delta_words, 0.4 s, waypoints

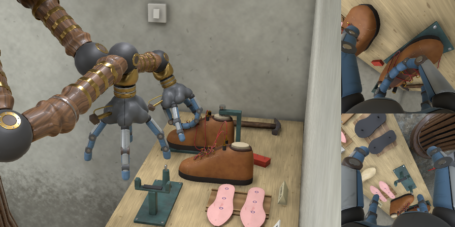R -127 716 1389, 0 100 0, -3 0 100, 195, tips 0 -110 179, 109 0 179, 0 109 179, -109 0 179. L 69 882 1935, 43 89 -16, -86 46 20, 0, tips 0 8 163, 129 0 169, 0 -8 163, -129 0 170. Base. Camera 1790, 0 39 92, 100 1 0

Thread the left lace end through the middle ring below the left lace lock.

R right 0t500500500i500500500m500500500r500500500 L left 3 up 2 near 11 open 1t500484486i492500505m500525477r511500506 B500500500
